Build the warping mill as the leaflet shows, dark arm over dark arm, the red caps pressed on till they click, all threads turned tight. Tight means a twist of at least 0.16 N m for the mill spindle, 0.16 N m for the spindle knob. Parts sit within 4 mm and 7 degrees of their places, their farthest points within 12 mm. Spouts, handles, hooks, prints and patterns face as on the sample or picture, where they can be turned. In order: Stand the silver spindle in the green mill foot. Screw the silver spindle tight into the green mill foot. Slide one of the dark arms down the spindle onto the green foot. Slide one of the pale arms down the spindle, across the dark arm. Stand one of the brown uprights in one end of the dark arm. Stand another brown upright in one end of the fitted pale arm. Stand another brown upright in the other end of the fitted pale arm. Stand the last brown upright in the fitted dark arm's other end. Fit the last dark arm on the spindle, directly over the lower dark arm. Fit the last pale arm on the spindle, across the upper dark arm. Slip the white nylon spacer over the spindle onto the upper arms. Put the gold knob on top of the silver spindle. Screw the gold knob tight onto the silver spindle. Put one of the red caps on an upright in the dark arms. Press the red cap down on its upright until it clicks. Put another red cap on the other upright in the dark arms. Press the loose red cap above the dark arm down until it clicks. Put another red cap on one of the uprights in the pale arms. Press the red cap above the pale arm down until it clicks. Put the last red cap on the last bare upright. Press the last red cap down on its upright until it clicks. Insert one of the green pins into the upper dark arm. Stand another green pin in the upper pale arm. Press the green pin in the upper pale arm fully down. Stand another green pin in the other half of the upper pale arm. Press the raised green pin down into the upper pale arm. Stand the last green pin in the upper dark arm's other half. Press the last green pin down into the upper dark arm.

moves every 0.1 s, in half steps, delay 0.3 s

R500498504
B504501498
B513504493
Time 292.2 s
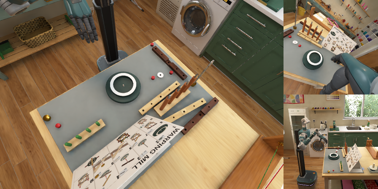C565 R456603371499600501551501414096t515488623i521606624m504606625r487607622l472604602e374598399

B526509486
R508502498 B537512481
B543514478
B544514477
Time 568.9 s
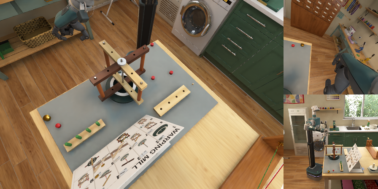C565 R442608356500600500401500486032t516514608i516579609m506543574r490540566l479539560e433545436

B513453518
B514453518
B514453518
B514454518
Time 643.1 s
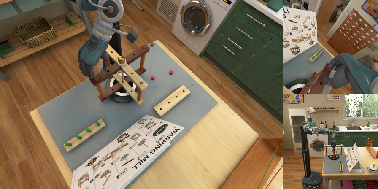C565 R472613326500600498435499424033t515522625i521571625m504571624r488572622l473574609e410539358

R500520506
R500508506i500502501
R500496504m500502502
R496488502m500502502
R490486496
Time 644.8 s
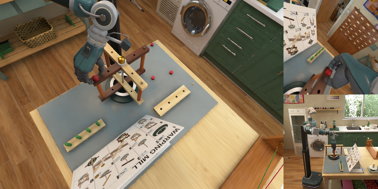C565 R468616322501600501435501424034t515522625i521571625m504571625r488572622l473574609e407540359

Rt500507500i500495500m500495500r500495500l500495500
Rt500506500i500495500m500495500r500495500l500495500
Rt500506500i500495500m500495500r500495500l500495500
Rt500506500i500494500m500495500r500495500l500495500
Rt500501499i500499500m500494500r500495500l500495500
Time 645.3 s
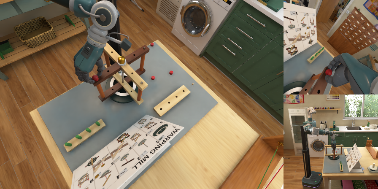C565 R468616322500600501435501424022t515529625i521566626m504566625r488566622l473569609e407540359

Rt500506498i500497499m500499499r500495500l500494500
Rt500509497i500496499m500499499r500496500
Rt500509498i500497499m500500499
R502496504t500507498
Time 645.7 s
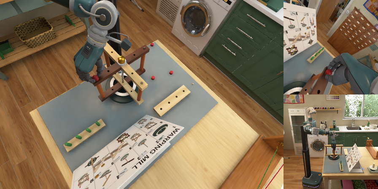C565 R468616322500600501435501424016t515531625i521563626m504562626r488560622l472562609e407540359

R502494504m500498499
R502490502
R500488502
R500490504i500496499
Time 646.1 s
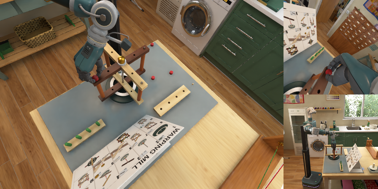C565 R468616322500600501435501424016t515533625i521564626m504563626r488557622l472559609e407540359

R502492504t501507498
Ri499495499
Rt500504499i500498499
Rt500501500
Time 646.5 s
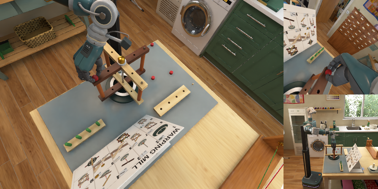C565 R468614322500600501435501424013t515534624i521562626m504562625r488557622l472559609e407540359

Ri500501500
R500498504i500501500
R500488504i500500501
R500472504t500499500i500499500m500501500r500501500l500501500
R502454504t500494500i500503500m500504500r500506500l500506500
R502442504t499487501i500510500m500510500r500510500l499513500
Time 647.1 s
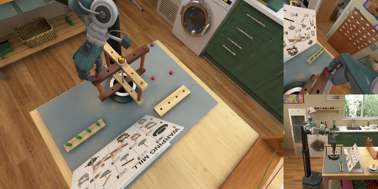C565 R468614322500600501435501424007t516538623i521560625m504561625r488557622l472559609e407539359

R502450504t499486501i500511500r500511500l499513500
R500464502r500510500l500509500e498482504
R500482502i500503500r500506500l501504500
hold
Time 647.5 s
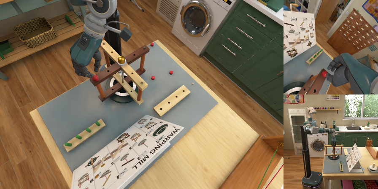C565 R468605322501600501435501424016t515533623i521563625m504565625r488562622l472565609e405536360

hold
hold
hold
B500498506
B499494517
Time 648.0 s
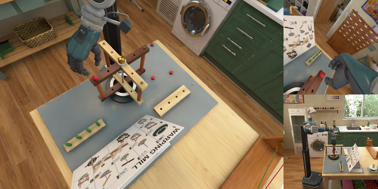C565 R468600322500600501435501424033t515523624i521571625m504571625r488572622l472574609e405534361

B498489531
B498485543
B498481553
B498478561
B497476567
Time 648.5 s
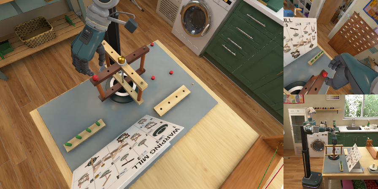C565 R473600322500600501439501421033t515523624i521571625m504571625r488572622l472574609e408534357

B497474572
B498473575
B498473577
B498474575
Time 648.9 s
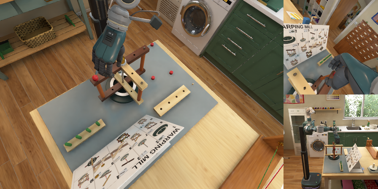C565 R490600322500600501454501411033t515523624i521571625m504571625r488572622l472574609e420534346

B497475572
B498477566
B498479558
B498482549
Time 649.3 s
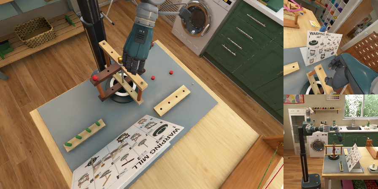C565 R513600328500600501476501403033t515523624i521571625m504571625r488572622l472574609e439534335

B498486539
B499491528
B499495515
hold
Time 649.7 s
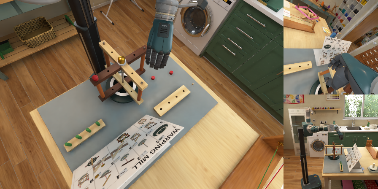C565 R529600335500600501494501400033t515523624i521571625m504571625r488572622l472574609e456534329

hold
hold
hold
hold
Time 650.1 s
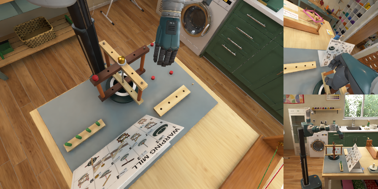C565 R534600339500600501499501400033t515523624i521571625m504571625r488572622l472574609e461534328

R498494502500488500500
R498486504500474500500
R498478506500458500500
R498472504500446500500
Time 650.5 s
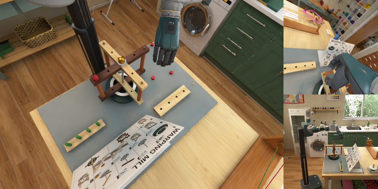C565 R533600338500600501499501400033t515523624i521571625m504571625r488572622l472574609e460534328

R498468504500438500500e437496484
R498468504500434498500e433498487
R498472506500432498500e429506487
R498480506500432500500e438510490
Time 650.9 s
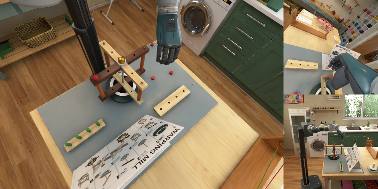C565 R533596339499600501528501404033t515523624i521571625m504571625r488572622l472574609e453533326

R498496510500432500500
R499516514500432500500
R499536516500432500500
R499548518500432498500
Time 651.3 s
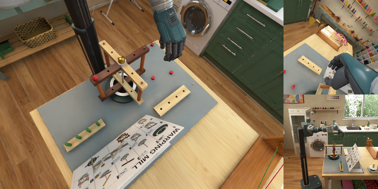C565 R533591339499600501571501430033t515523624i521571625m504571625r488572622l472574609e439533323

R499556522500432498500
R497558522500434500500e494518498
R497558520500434500500e502516498
R499556522500432498500e514518499
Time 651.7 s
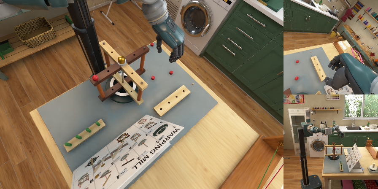C565 R533597342499600501597501474033t515523624i521571625m504571625r488572622l472574609e431539322

R499556522500432498500
R499554520500432500500
R499554522500430500500
R499556522500430500500
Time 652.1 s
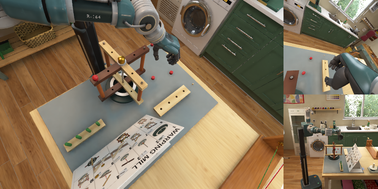C565 R533610346499600501597500524033t515523624i521571625m504571625r488572622l472574609e432543322

R499556522500432498500
R499556522500432498500e558538510
R499556522498432500500e563530514
R499556522498432500500e569536519
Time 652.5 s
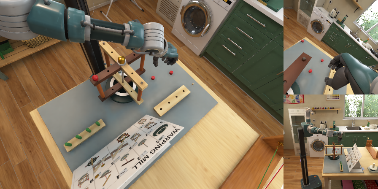C565 R533622350499600501573500568033t515523624i521571625m504571625r488572622l472574609e440550322

R499556520500430500500e567536523
R499554520500432498500
R499556520500432498500
R499554520500432500500
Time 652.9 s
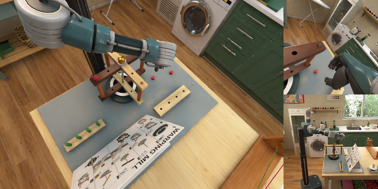C565 R533635354499600500531500595033t515523624i521571625m504571625r488572622l472574609e454558325

R501556520498432500500e574532545
R501556520498434500500e572528549
R501560518498442500500
R499564516498452500500
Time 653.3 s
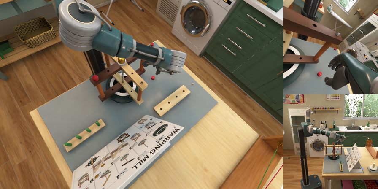C565 R533647358500600501480499598033t515523624i521571625m504571625r488572622l472574609e468566331

R498556510500472500500
R498542506500490500500
R498522502
R498506502
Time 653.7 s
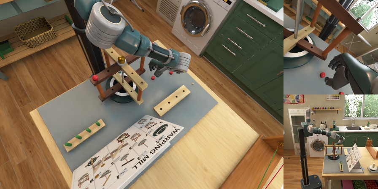C565 R534661361500600500440500580033t515523624i521571625m504571625r488572622l472574609e481573342

hold
hold
R500510502
R500522502498500498500
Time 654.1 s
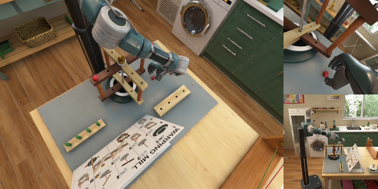C565 R533667361499600500436499577033t515523624i521571625m504571625r488572622l472574609e483577345

R498524504
R498518502
R498516502
R498512502
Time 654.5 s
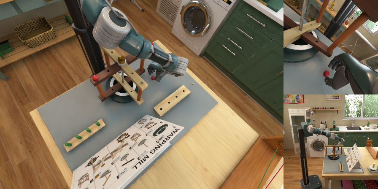C565 R533669361500600500436500577033t515523624i521571625m504571625r488572622l472574609e484579346

R498506504
hold
hold
hold
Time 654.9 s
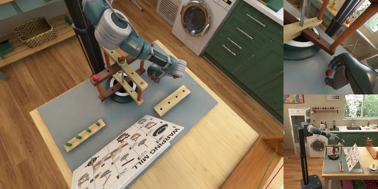C565 R533673361500600500436500577033t515523624i521571625m504571625r488572622l472574609e484581348

Rt500505500i500497500m500496500r500495500l500496500
hold
Rt500505500i500497500m500496500r500495500l500496500
Rt500504500i500497500m500496500r500495500l500495500
Rt500504500i500497500m500496500r500495500l500495500
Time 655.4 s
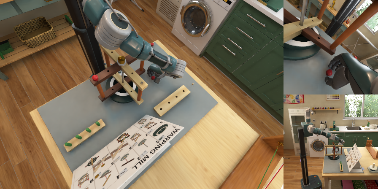C565 R533674361500600500436501577029t515525624i521569625m504569625r488570622l472572609e485581348

Rt500504500i500497500m500496500r500495500l500494500
Rt500504500i500497500m500496500r500495500l500494500
Rt500499500i500497500m500501500r500495500l500494500
Ri500496500m500501500r500495500l500494500
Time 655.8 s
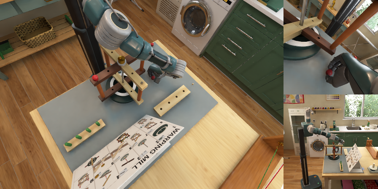C565 R533674361500600500436501577019t515530624i521566625m504564625r488563622l472566610e484581348

Ri500498500r500494500l500494500
Rt501507499i500500499m500498500r500501500l500501500
Rt501511497i500499499m500497499
R498490502t501509498
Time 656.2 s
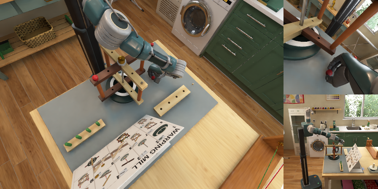C565 R533673361500600500436501577019t515530624i521562625m504564625r488557622l472558610e484581348

R498474502e502482490
R500452502i499496499m500496499e497466480
R500428504t500508498i499495499e491456472
R498408504e485450469
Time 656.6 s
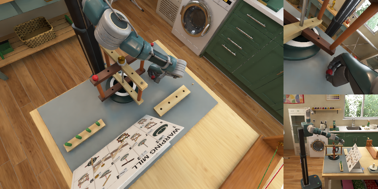C565 R533672361500600500436501577016t515533624i521564625m504564625r488559622l472560610e484581347

R496398504e483446469
R496394504t500509498i500495499m501496499e485446473
R498394504t500510497i500494498m501495498e487448478
R500392504t501511496e487448482
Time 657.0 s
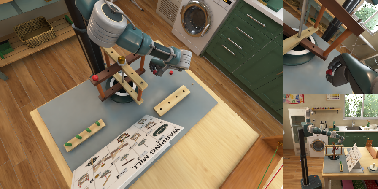C565 R534656361501600499436501577015t515533624i521563625m503564625r488559622l472560610e482571341

R498392504t501512496i500493498m500494498e487452484
R496394504e490450488
R494398504
R484408507t500509498i500495499
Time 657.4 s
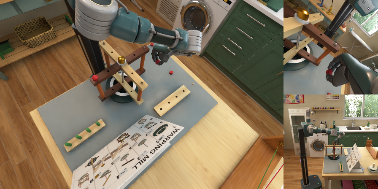C565 R533632361501600499436501577015t515534624i521563625m504564625r488559622l472560610e477559335

R466426509t500508498i500496499m501495498
R447446514
R429466519m500496498e441480474
R429486519t500510497
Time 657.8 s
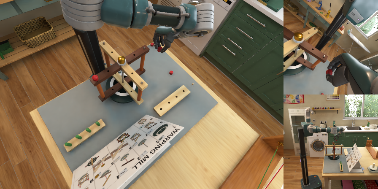C565 R531612362501600499436501577015t515533624i521563625m504563626r488559622l472560610e473548332

R445508514t501511497i499495499m500495498
R468524509t501509497
R486534507t501508498i499496499
R496528504
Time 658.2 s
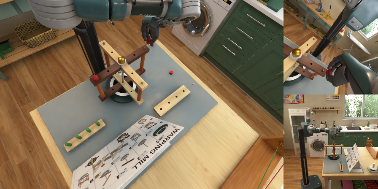C565 R517606365501600499436501577015t515533624i522563625m504564625r488559622l472560610e461544327

R498514504t500508498
Rm500496499
hold
hold
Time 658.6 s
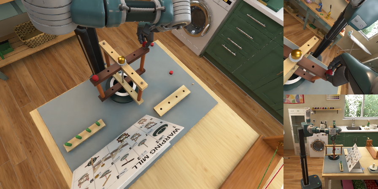C565 R514612365500600500436500577015t515533624i521563625m504563625r488559622l472560610e458547326

R500500500
R502502496500498502500
hold
R500504502
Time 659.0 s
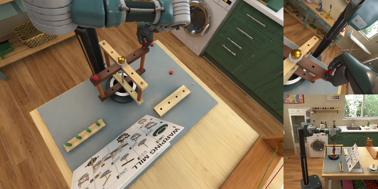C565 R514612366500600500436500577015t515533624i521563625m503563626r488559622l472560610e458547326

R498506504
R498508504
R498508502
R498508502
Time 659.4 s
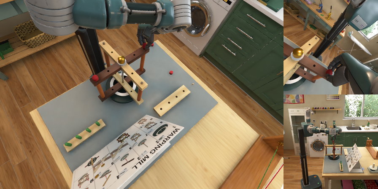C565 R515613365499600500436500576015t515533624i521563625m503563626r488559622l472560610e459548326

hold
R500504504
hold
hold
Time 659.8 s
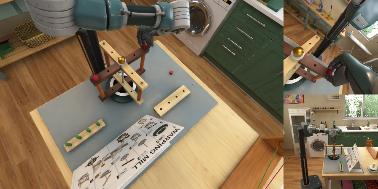C565 R514615365499600500436500576015t515533624i521563625m503563626r488559622l472560610e459549326

hold
Rt500504499i500498499m500498499
Rt499500500i500499500m500499500
Rt500499500i500501500m500501500r500501500l500501500
Rt500499500i500502500m500502500r500502500l500502500
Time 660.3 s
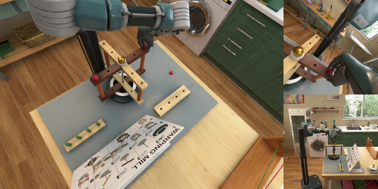C565 R515615365499600500436500577015t515533624i521563625m503563626r488559622l472560610e459549326

Rt500498500i500503500m500503500r500503500l500503500
Rt500497500i500503500m500503500r500504500l500504500
Rt500491500i500507500m500507500r500511500l500512500
Ri500505500m501505500r500510500l500510500
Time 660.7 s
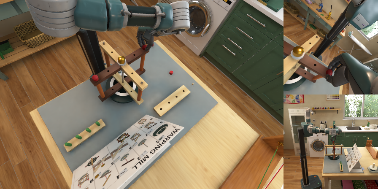C565 R515615365499600500436500577019t515531625i521565625m503565626r488560622l472561610e459549326

Rl501508499
hold
hold
hold
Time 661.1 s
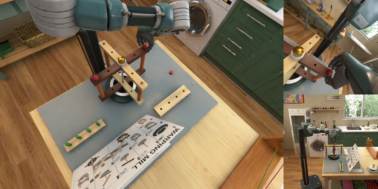C565 R515615365499600500436500577033t515523625i521571625m504571626r488571622l472572610e459549326

R498492502
R498478502
R502472498e498484500
R510478490
R515488483
